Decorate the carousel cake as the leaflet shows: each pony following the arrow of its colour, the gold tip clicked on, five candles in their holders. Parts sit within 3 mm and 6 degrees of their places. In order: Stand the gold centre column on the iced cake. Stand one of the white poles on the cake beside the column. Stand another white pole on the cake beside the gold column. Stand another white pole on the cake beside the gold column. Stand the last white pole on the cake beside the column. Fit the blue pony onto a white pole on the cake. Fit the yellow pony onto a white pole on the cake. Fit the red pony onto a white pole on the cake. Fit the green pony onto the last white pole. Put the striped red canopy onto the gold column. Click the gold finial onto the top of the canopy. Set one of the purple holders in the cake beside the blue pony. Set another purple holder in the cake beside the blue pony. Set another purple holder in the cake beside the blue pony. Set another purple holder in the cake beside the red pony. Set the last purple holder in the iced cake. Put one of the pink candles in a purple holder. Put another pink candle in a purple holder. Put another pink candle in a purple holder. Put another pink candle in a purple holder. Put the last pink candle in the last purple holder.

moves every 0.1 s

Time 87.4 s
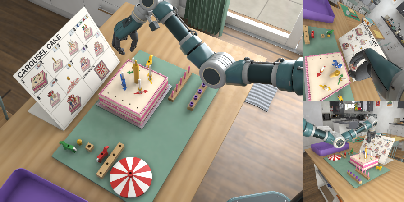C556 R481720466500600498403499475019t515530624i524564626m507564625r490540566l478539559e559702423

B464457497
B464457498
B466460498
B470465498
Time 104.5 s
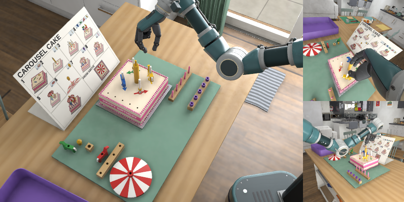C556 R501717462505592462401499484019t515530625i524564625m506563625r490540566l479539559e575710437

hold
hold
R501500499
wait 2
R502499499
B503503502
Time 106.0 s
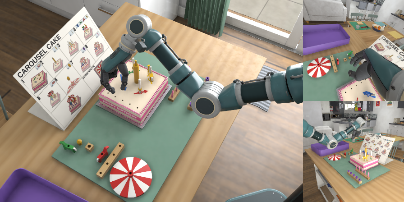C556 R472717412510592463404499472019t515530625i524564625m506563625r490540566l479539559e548710396

B534535523
B526527517
B516517511
B507507505
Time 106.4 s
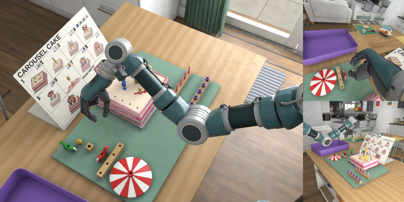C556 R461717387512592464405499467019t515530625i524564625m506563625r490540566l479539559e538710376

B506504504
B514509508
B526517516
B536525522
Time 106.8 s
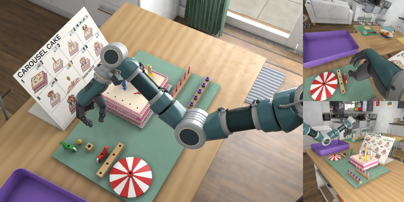C556 R457717381512592463406499466019t515530625i524564625m506563625r490540566l479539559e533710368

B543531527
B548534529
B549535530
B548534528
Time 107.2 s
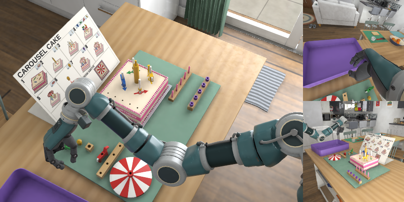C556 R439717344516592465409499458019t515530625i524564625m506563625r490540566l479539559e518710341

B544531526
B538527523
B530521519
B520515513
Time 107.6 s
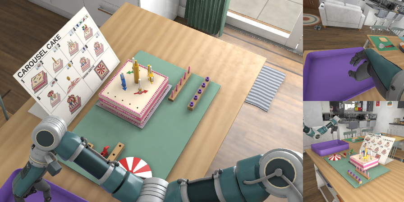C556 R428717314518592466413499452019t515530625i524564625m506563625r490540566l479539559e506710316

B510507507
hold
hold
hold
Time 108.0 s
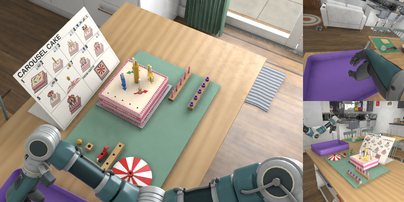C556 R427717311518592466413499451019t515530625i524564625m506563625r490540566l479539559e504710312

hold
hold
hold
hold
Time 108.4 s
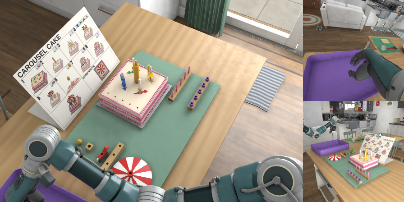C556 R426717310518592466413499451019t515530625i524564625m506563625r490540566l479539559e504710312

hold
R504495505500503500500
R507492511500506500500
R512496521500510500500
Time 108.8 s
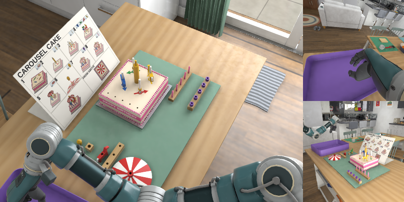C556 R427716312517592465411499454019t515530625i524564625m506563625r490540566l479539559e505711312

R516504530500514500500
R519512535501517500500
R519517537501518500500
R520520538501518500500
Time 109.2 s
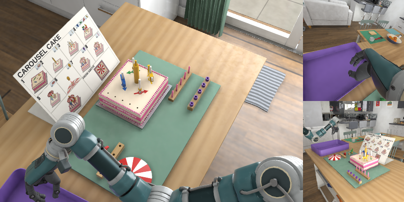C556 R433720326509592463403499475019t515530625i524564625m506563625r490540566l479539559e511719315

R520522538500518500500
R520522538500518500500e518518503
R520521538501518500500e517515502
R519521537501518500500
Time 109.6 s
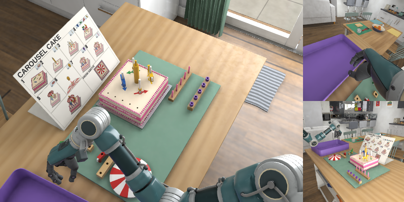C556 R440729342499592462400499502019t515530625i524564625m506563625r490540566l479539559e519727316

R519522537501518500500
R520522538501518500500
R520521538501519500500
R520522538501519500500
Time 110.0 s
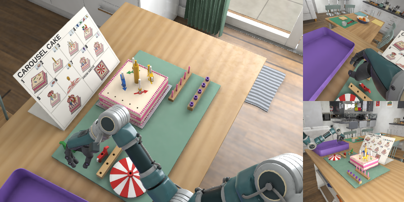C556 R447739358489593464404499528019t515530625i524564625m506563625r490540566l479539559e526732317

R519523537500518500500
R519526537501518500500
R518529535501517500500
R516531529501514500500e509506498
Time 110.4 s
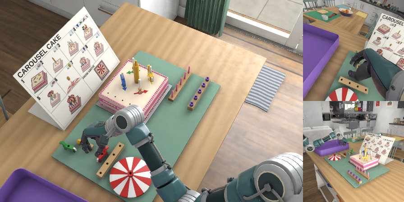C556 R454750374480593468414500551019t515530625i524564625m506563625r490540566l479539559e532736318

R512530522500511500500
R508526512500507500500
R505520506
R503510502501501500500
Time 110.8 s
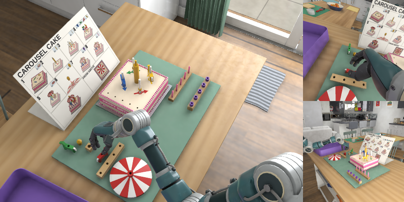C556 R457761380477592470420500560019t515530625i524564625m506563625r490540566l479539559e535738317

hold
R501499499
hold
hold
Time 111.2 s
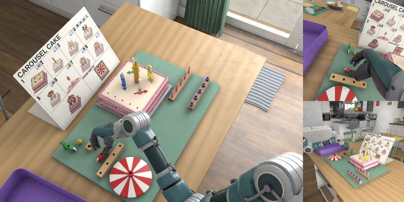C556 R457762380477593470421500561019t515530625i524564625m506563625r490540566l479539559e535738317

hold
hold
hold
R501499500
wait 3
R502511500500501500500
R502523501
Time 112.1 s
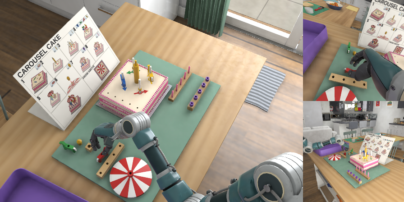C556 R457765381477593471421500561019t515530625i524564625m506563625r490540566l479539559e535738317

R503528501
R502522500
R502513499
hold
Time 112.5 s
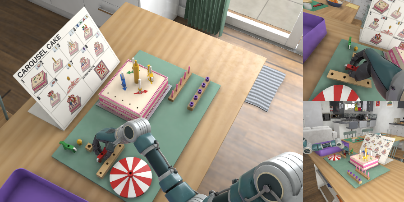C556 R458773381477593470421500561018t515530624i524564625m506563625r490540566l479539559e538740317

hold
hold
Rt500505500i500496500m500495500
hold
Rt500505500i500496500m500495500
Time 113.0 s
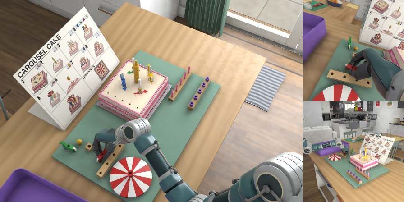C556 R458773381477593471421500561012t515533625i524561625m506560626r490540566l479539559e538740317

Rt500500499i500496500m500499500
Rt500504499i500499500m500498499
Rt501510497i499497499m500496498r500500498l500500499
Rt502515496i499496498m500494497r500500497l500500497
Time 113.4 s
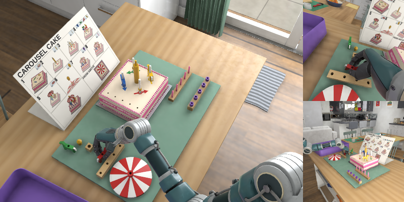C556 R458773381477593471421500561010t515534624i524560625m506559626r490540565l479539559e538740317

Rt501515495i499494498m500493497
Ri499493498r500500497
Rm500492497r500500497l501501498
Rl501501498
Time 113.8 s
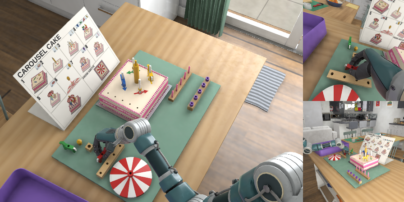C556 R458773381477593471421500561009t515535624i524560625m507559626r490540561l479540556e538740317

Rr500500497l501501498
Rl500500498
R502492501r500501497l500500498
R503480503500501500500
R507468511500504500500r500501498l500501498
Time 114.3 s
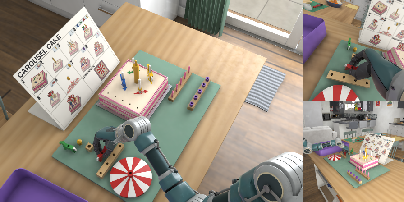C556 R458769381477593471421500562009t515535624i524560625m507559626r490541558l479540553e537739317

R514461522500507500500
R519460532500510501500e489493516
R522464538500511501500r499501499l500501499e488492520
R524468540500512500500
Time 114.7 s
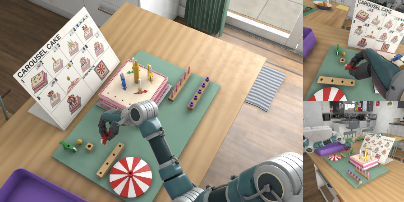C556 R464754394472593474430499571009t515535624i524560625m507559626r490542557l478542551e534737322

R526471542500513500500
R526471543500513501500
R526472543500513501500
R526472542500513500500
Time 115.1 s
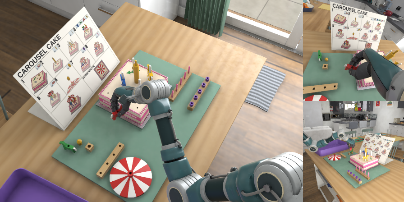C556 R474743412467592479444499583009t515535624i524560625m507559626r490542556l478542551e531734333

R525473542501513500500
R525473542501513500500
R526474543501513500500
R525478541500513500500
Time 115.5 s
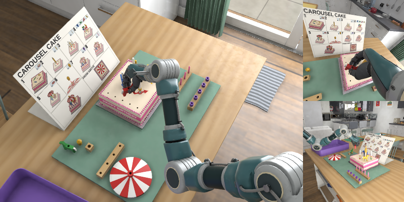C556 R484732430464592486461499592009t515535624i524560625m507559626r490542556l478542551e529728345

R522483536500512501500
R517492528501509501500
R512501519501506500500
R507505510
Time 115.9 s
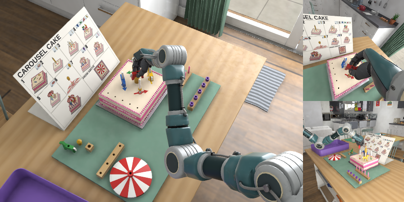C556 R491729443462592491473499596009t515535624i524560625m507559626r490542556l478542551e529724353

R503503503
R502501500501501500500
Rt502513496m499492496r500501500
hold
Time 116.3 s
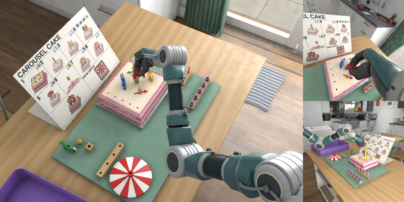C556 R492730444462592492475498597009t515535624i524560625m507559626r490542556l478542551e530724353

R500500499
R501503499
R501505499501500499500
R501505499
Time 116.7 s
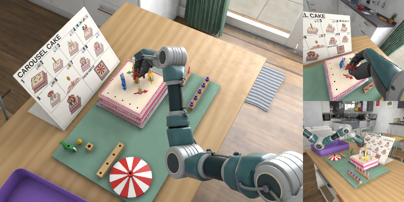C556 R492731444462592492475498597009t516535624i524560625m506559625r490543556l478542551e530725352

R501505499501500499500
R502505500
R502505500501500499500
R501505499
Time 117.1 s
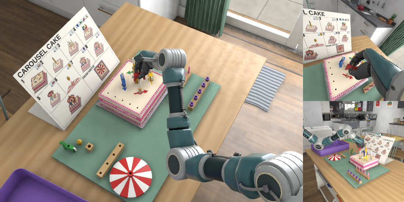C556 R492734444464593493475497597009t516535624i524560625m506559625r490543556l478542551e531726352

R501506499501500500500
R501506499
R501505499
R501505499
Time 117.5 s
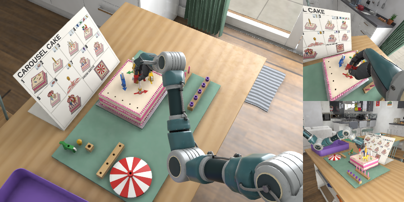C556 R492736444464593494475496597009t516535624i524560625m506559625r490543556l478542551e531727350

R501504499
R501503499
R500502499
hold
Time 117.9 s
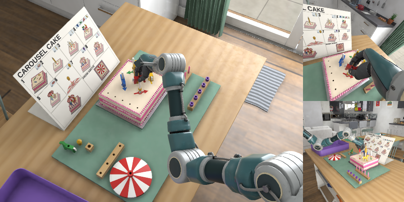C556 R492738444464593494475496597009t516535624i524560625m506559625r490543556l478542551e531727350

R501501499
R501501499t500513496m499493497
R501502499
R501502499
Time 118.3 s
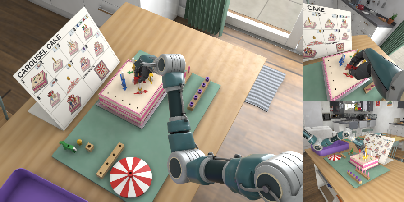C556 R492739444464593494475496597009t515535624i524559625m506559625r490543556l478542551e532728350

R501503499
R501504499
R501505499
R501505500
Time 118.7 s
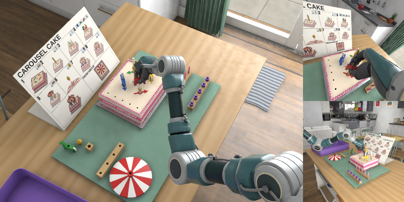C556 R492741444464593494475496597009t515535624i524559625m506559625r490543556l478542551e532728349

R501505500
R501505499
R501505499
R501505499
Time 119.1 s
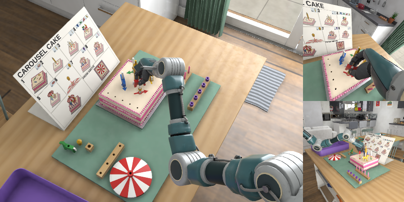C556 R492743444464593494475496597009t515535624i524559625m506559625r490543556l478542551e532729348

R501506499
R501506499
R500505499
R500505499
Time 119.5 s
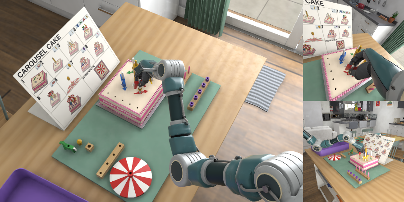C556 R492746444464593494475496597009t515535624i524559625m506559625r490543556l478542551e533729348

R501505499
R501505499
R501505499
R501506499
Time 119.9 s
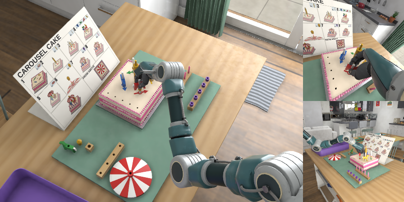C556 R491748444464593494475496597009t515535624i524559625m506559625r490543556l478542551e533730347

R501506499
R500505499
R500504499
R500504499
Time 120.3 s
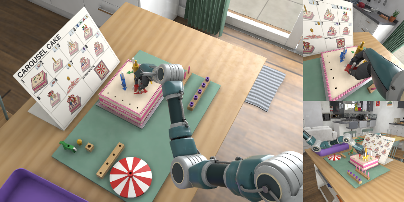C556 R491751444464593494475496597009t515535624i524559625m506559625r490543556l478542551e534731347

R501503499
R501502499
R501502499
hold
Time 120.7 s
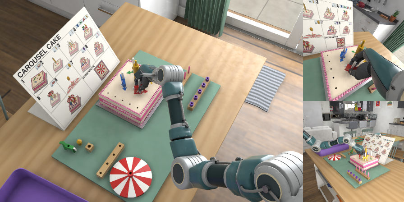C556 R491752444464593494475496597009t515535624i524559625m506559625r490543556l478542551e534731346

R501501499
hold
hold
R501500499500498500500
R501499499500496500500
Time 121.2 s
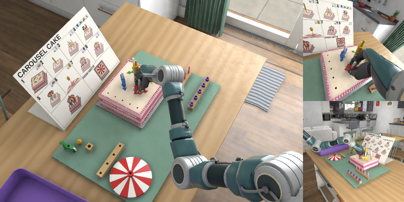C556 R491752444464593494474496596009t515535624i524559625m506559625r490543556l478542551e534731346

hold
hold
hold
hold
Rt500507498i499496499m500497499
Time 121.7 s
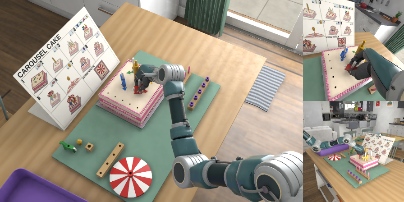C556 R491752444464593493471496596009t515535624i524559625m506559625r490543556l478542551e535731347

Rt501500500i500499500m500499500
Rt500499500i500501500m500501500
Rt500499500i500502500m500502500
Rt500498500i500503500m500503500
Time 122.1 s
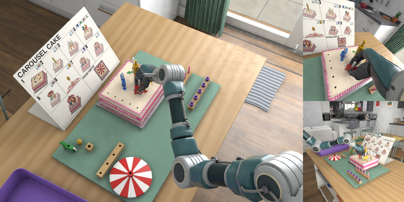C556 R491752444464593493471496596013t515533625i524561626m506561626r490543556l478542551e535731347

Rt500498500i500503500m500503500
Rt500497500
Rm500502500r500500503l500500503
Rt500499500r500499504l501498505
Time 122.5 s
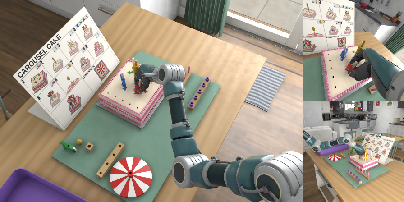C556 R491752444464593493471496596019t515530625i524564626m506563626r490543558l478542552e535731347

Rr500498507l501497506
R501492499l500499503
R501480499r500500503l500500502
R499468498500501500500r500500502l500500502
